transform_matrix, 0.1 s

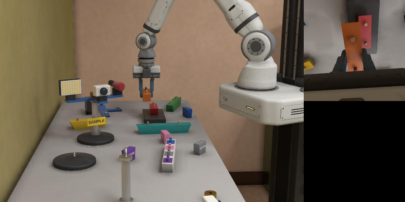R 366 -331 113, 0 0 -100, -92 38 0, 31. Base. Camera 1187 1431 533, -42 -88 -22, -90 43 0
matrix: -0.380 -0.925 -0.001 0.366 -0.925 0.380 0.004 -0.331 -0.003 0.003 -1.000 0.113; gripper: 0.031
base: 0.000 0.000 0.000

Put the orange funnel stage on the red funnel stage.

matrix: -0.382 -0.924 -0.004 0.360 -0.924 0.382 -0.002 -0.353 0.004 0.003 -1.000 0.109; gripper: 0.000
